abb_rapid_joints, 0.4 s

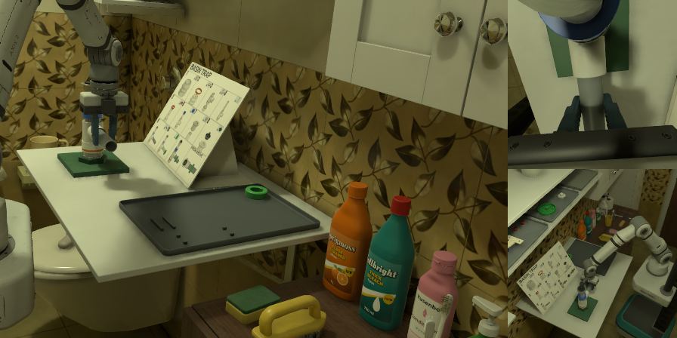R joints -58 31 99 0 50 -41, 354 461 104, 0 -1 -100, 99 15 0, 31. Torso joints 549. Base. Camera 159 -966 525, 38 87 -31, 93 -37 9
MoveAbsJ [-57.5,31.3,98.8,-0.2,50.2,-41.0], vmax, fine, tool0;
g_MoveTo 30.7;
Set_torso [549.3];
Set_base [0.0,0.0,0.0];

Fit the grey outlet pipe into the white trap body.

MoveAbsJ [-57.6,31.4,98.7,-0.1,50.2,-40.9], vmax, fine, tool0;
g_MoveTo 46.7;
Set_base [0.1,0.0,0.0];
